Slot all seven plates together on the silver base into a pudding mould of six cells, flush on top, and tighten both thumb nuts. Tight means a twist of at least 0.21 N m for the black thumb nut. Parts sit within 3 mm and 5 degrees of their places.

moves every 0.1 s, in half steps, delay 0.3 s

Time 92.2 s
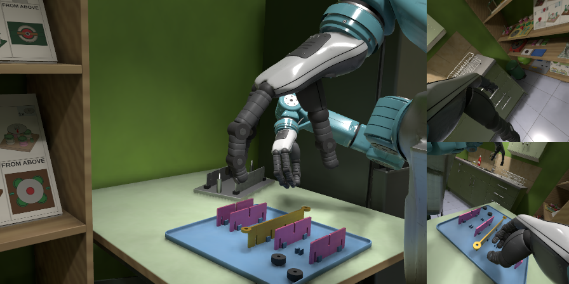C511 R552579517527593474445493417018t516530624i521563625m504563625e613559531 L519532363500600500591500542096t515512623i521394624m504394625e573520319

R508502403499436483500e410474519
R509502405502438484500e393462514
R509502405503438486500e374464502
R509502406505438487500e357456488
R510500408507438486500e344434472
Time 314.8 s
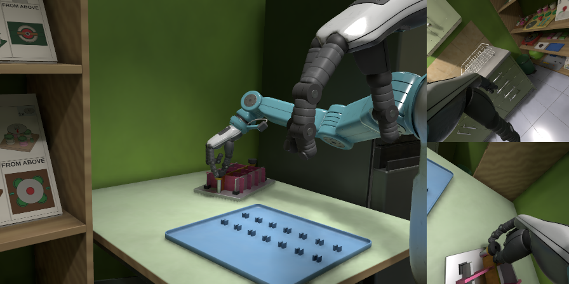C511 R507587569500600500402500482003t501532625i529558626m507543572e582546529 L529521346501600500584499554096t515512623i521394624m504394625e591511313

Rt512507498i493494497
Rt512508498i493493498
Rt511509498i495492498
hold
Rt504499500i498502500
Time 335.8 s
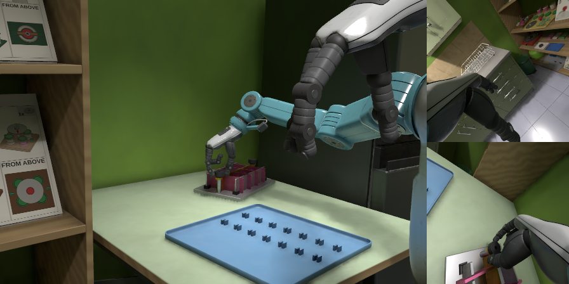C511 R507587569500600500402500482016t511524625i520568626m507543572e582546529 L529521346501600500584499554096t515512623i521394624m504394625e591511313

Rt502500500
Rt500498500i499503500
R499500498500498500500t500498500
R499498498
R500498500500498500500
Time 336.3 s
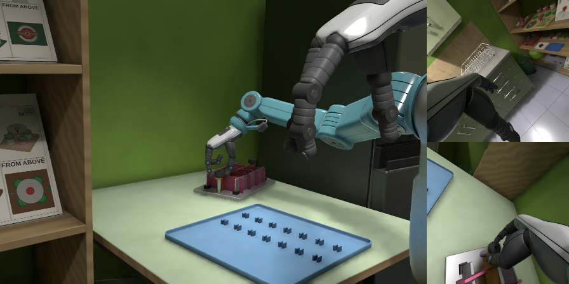C511 R507587569500600500402500482017t515524625i516569626m506543574e582546529 L529521346501600500584499554096t515512623i521394624m504394625e591511313

hold
R500500500
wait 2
Rt500503500i500497500
Rt500506500i500493500
Rt500506500
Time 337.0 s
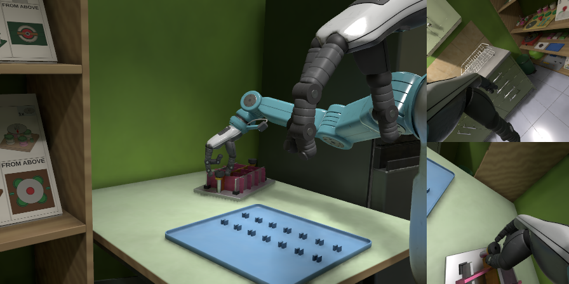C511 R506587568500600500402500480020t515522625i515572626m506543574e581546529 L529521346501600500584499554096t515512623i521394624m504394625e591511313

Rt500502500i500493500
Rt500500499i500493500
Rt500504499i500496499
Rt501516496i502486495m500500498
Rt503527491i504477490m500500497
Rt504532488i505472487
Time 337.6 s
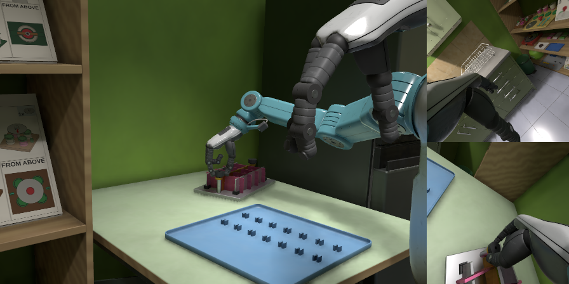C511 R507587568500600500402500480014t515525625i515565626m506543574e581546529 L529521346501600500584499554096t515512623i521394624m504394625e591511313

R500498500500512500500m500500497
R500498500500526500500m500500497
R500498500500534500500t504530489i504473488m500500497
R500498500500536500500m500500497
R500498500500536500500
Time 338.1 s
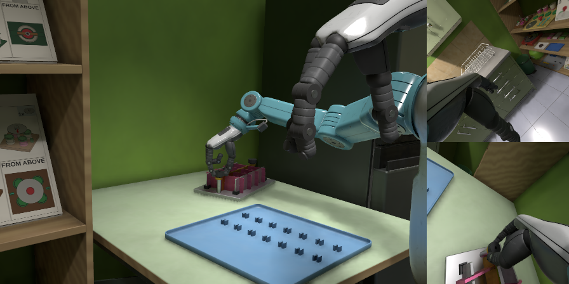C511 R507587569500600500401500484010t515527624i516562625m506543571e582546529 L529521346501600500584499554096t515512623i521394624m504394625e591511313

R500498500500534500500m500500497
R500498500501534502500
R500498500501536502500m500500497
R500498500500536500500
R500498500500534500500
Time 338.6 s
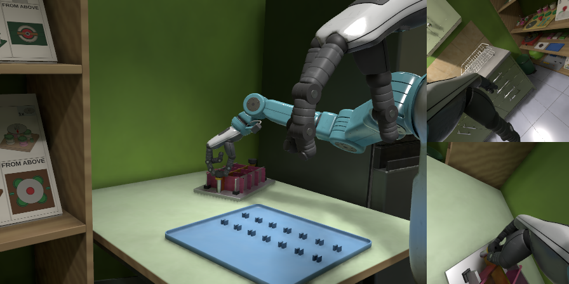C511 R506587569500600500401500516010t515528624i515562625m506544567e589548528 L529521346501600500584499554096t515512623i521394624m504394625e591511313

R500498500500534500500m500501498e512492502
R500498500500536500500
R503498501500536500500
R502498499500534500500
R502498499500534500500
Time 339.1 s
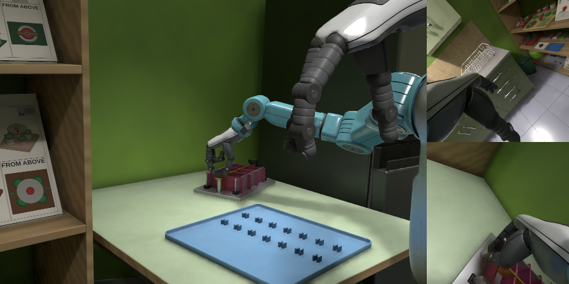C511 R506587569500600500410500543010t515528624i515562625m506544564e593549528 L529521346501600500584499554096t515512623i521394624m504394625e591511313

R500498500500536500500
R500498500500536500500
R502498499500536500500
R502498499500534500500
R502498499500534500500
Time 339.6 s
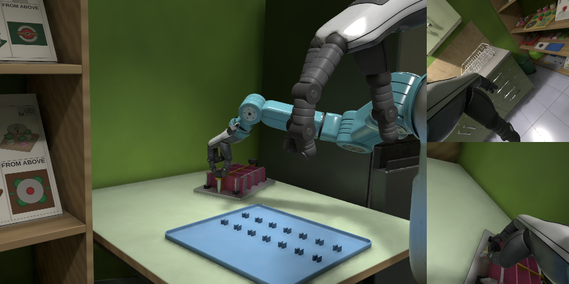C511 R506587569500600500431500573011t515528624i515563625m506545562e592549528 L529521346501600500584499554096t515512623i521394624m504394625e591511313

R502498499500536500500
R502498499500536500500
R502498499499534498500
R502498499499534498500
R502498499500536500500
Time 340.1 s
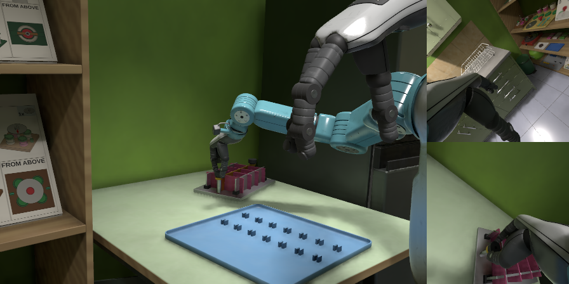C511 R507587569499600500458500591011t515528624i515563625m506545562e588549528 L529521346501600500584499554096t515512623i521394624m504394625e591511313

R502498499502536499500e472490501
R502498499502534499500
R502498499500534500500
R502498499499534498500
R501498497499534498500
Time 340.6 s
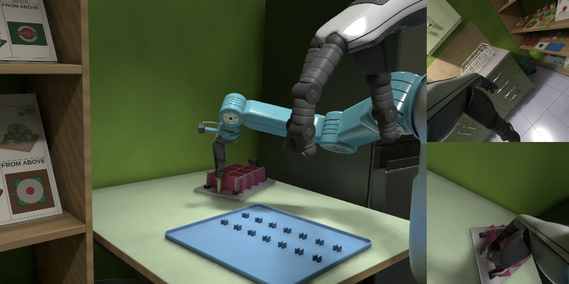C511 R507587569500600500490500599011t516528624i515563625m506545562e581549528 L529521346501600500584499554096t515512623i521394624m504394625e591511313

R501498497500536500500
R501498497500534500500
R502498499500522500500t501529489i505472488
R502498499500510500500
hold
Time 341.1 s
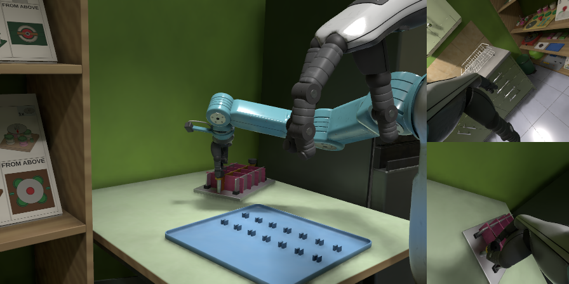C511 R507587569500600500522500598011t516528624i515563625m506545562e573547527 L529521346501600500584499554096t515512623i521394624m504394625e591511313

hold
R499498498t501525491i503475490
Rt500511497i501489497
Rt501500500i499500500
Rt502498500i496501500
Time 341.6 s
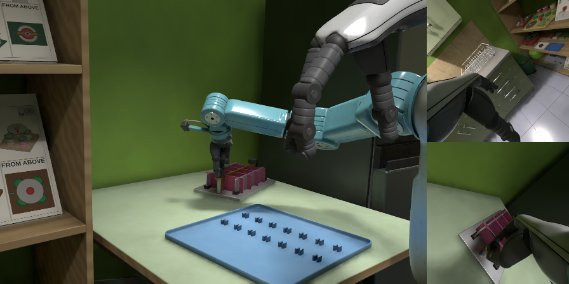C511 R507587569500600500533500595011t516528624i517563625m506545562e570547527 L529521346501600500584499554096t515512623i521394624m504394625e591511313

Rt502498500i499501500
Rt502498500i499501499
Rt501496500i499504499m500500501
Rt500495500i498506499m500499505
Rt499497500i497506500m500498507
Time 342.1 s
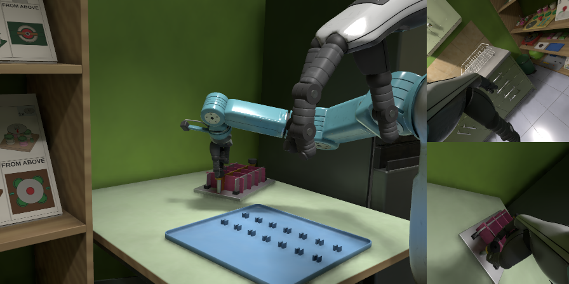C511 R507587569500600500532500595014t515526624i518566626m506545562e570547527 L529521346501600500584499554096t515512623i521394624m504394625e591511313

Ri498503500m500499508
R500500500500498500500i499500500m500500506
R500500500500488500500m500501505
R500500500500474500500m500500502
R500500500499454498500m500500502e541502508
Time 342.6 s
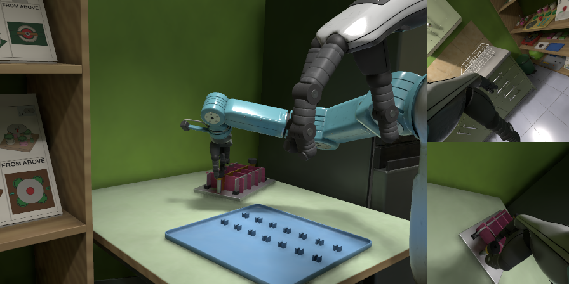C511 R507587569500600500532500595021t516522624i515573625m506543569e570547527 L529521346501600500584499554096t515512623i521394624m504394625e591511313

R500500500499438498500
R500500500500432500500
R500500500499430503500
R500500500498430501500e554502503
R500500500498430501500
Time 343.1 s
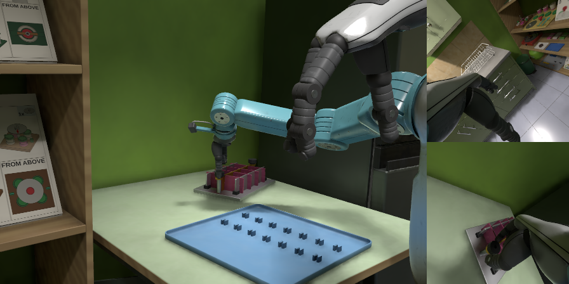C511 R507587569501600500501500600021t516521624i515572625m506543574e578548528 L529521346501600500584499554096t515512623i521394624m504394625e591511313

R500500500500430500500
R500500500500430500500
R500500500498430501500
R500500500498430501500
R500500500499430503500
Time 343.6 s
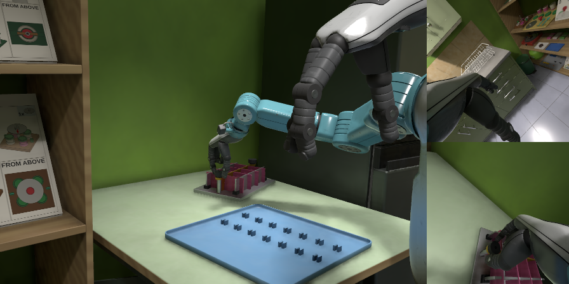C511 R507587569501600500440501580021t516521624i515572625m506543574e591549528 L529521346501600500584499554096t515512623i521394624m504394625e591511313

R497500499501430502500
R499500498500430500500
R499500498500430500500
R500500500500440500500
R499500498500454500500
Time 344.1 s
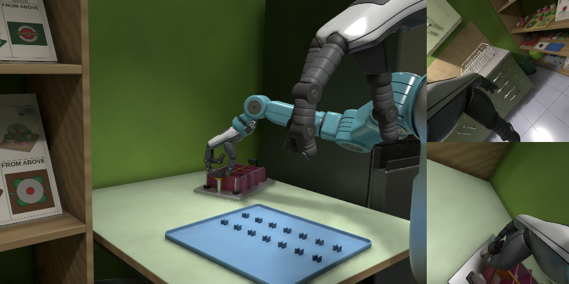C511 R507587569500600499406500534021t516521624i515572625m506543574e591548528 L529521346501600500584499554096t515512623i521394624m504394625e591511313

R499500498500474500500
R500500500500490500500
hold
hold
R501500502502502499500
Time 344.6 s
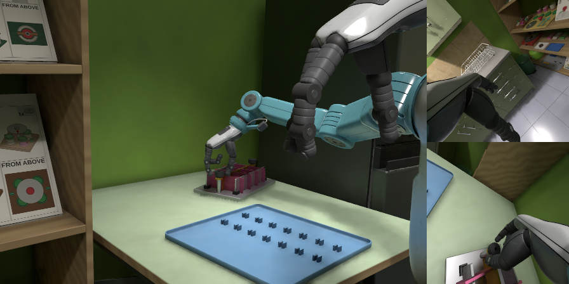C511 R506587568500600499402500481021t516521624i515572625m506543574e582545529 L529521346501600500584499554096t515512623i521394624m504394625e591511313

hold
R501502502
hold
hold
hold
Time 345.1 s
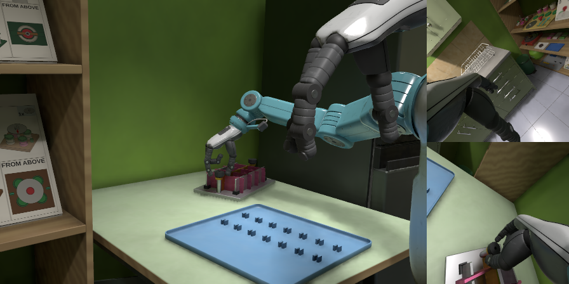C511 R507587568500600500402500481021t516521624i515572625m506543574e582545529 L529521346501600500584499554096t515512623i521394624m504394625e591511313

Rt500505500i500495500
hold
Ri500495500
Rt500504500i500495500
Rt500504500i500495500
Rt499499500i500495500
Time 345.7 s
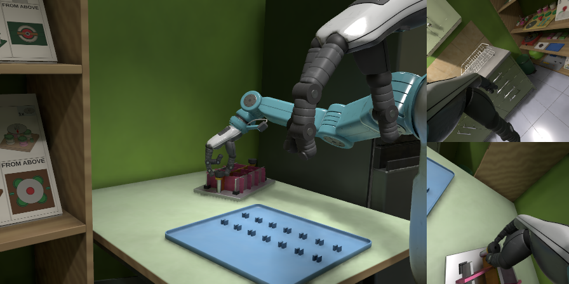C511 R507587569500600500402500481015t516525624i515568625m506543574e582545529 L529521346501600500584499554096t515512623i521394624m504394625e591511313

Rt500505499i501495499
Rt501516495i502485495m500500498
Rt502528491i504475490m500500497
Rt503530489i505473488m500500497
R500498500500508500500i505472488m500500497
R500498500500522500500t502529489m500500497
R500498500500532500500m500500497
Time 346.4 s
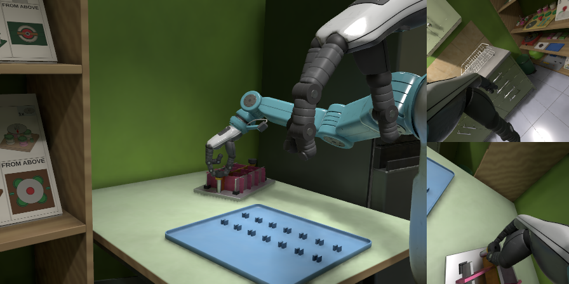C511 R507587569500600500402500481010t516528624i515563625m506543573e582545529 L529521346501600500584499554096t515512623i521394624m504394625e591511313

R500500500500534500500m500500497
R500500500500536500500e529496502
R501498502502536499500t506529489m500500497
R501498502502534499500
R501500502501534502500t508529489m500500497
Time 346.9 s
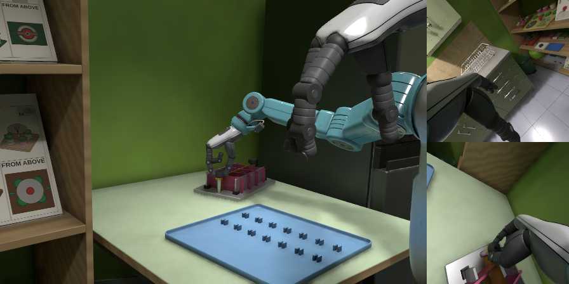C511 R507587569500600500400500504009t513529624i517563625m506543568e587547529 L529521346501600500584499554096t515512623i521394624m504394625e591511313

R500500500501536502500e510510498
R500500500500536500500e504518494
R500500500500536500500m500501499
R501498502500534500500
R501498502500534500500
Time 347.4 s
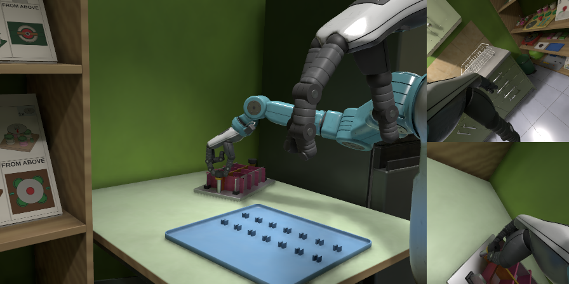C511 R507587569500600501407500537009t514529624i517563625m506543564e593547529 L529521346501600500584499554096t515512623i521394624m504394625e592511313

R500500500500536500500
R500500500500536500500
R500498500500534500500
R500498500500534500500t507530488m500501499
R500500500500536500500
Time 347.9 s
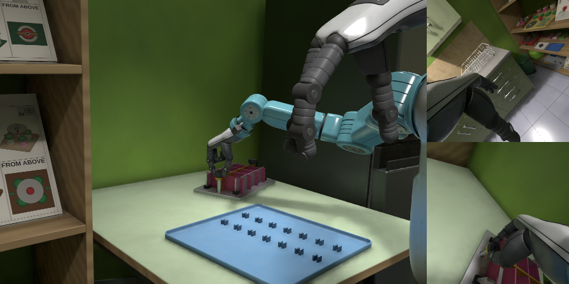C511 R507587569500600500424500565010t515529624i517563625m506544563e593549528 L529521346501600500584499554096t515512623i521394624m504394625e592511313

R500498500500536500500
R500498500500534500500
R500500500500534500500
R500498500502536499500
R500498500502536499500
